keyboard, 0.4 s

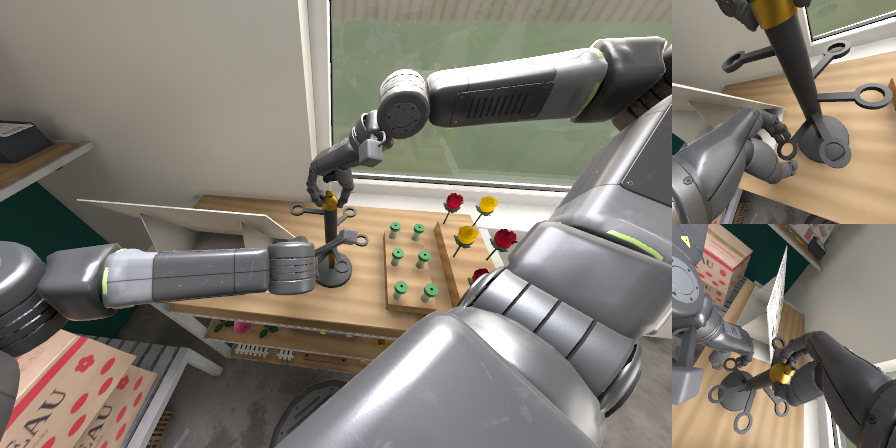R -11 310 359, -1 100 0, -94 0 33, 25, tips 14 27 124, 24 67 125, 6 66 125, -10 43 56, -22 42 51. L -59 471 298, 19 98 9, 43 0 -90, 34, tips 15 -22 124, 24 -71 126, 6 -72 126, -10 -40 66, -21 -39 59. Base. Head -35 47. Camera 588, 0 73 69, 100 0 0

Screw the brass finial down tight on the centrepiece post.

R> f1 q1 z2 thumb -5 -20 5 index 2 11 3 middle 0 10 3
